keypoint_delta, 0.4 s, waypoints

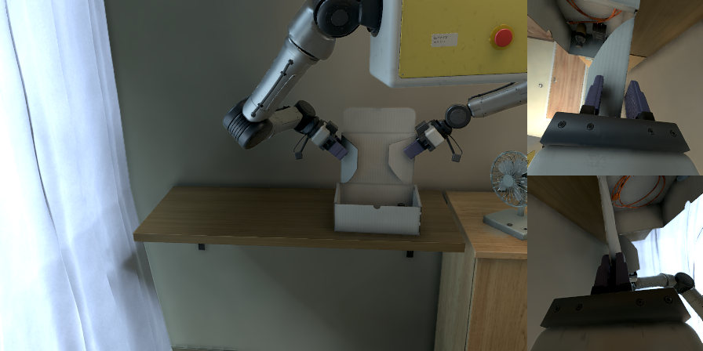R 431 481 1502, -74 65 14, -18 0 -98, 7. L 227 482 1533, 73 66 -14, 18 0 98, 36. Base. Camera 683, -1 34 94, 100 4 0

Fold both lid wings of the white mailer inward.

R499501500500500494502500507 L484478494478527531468526480 B500500500
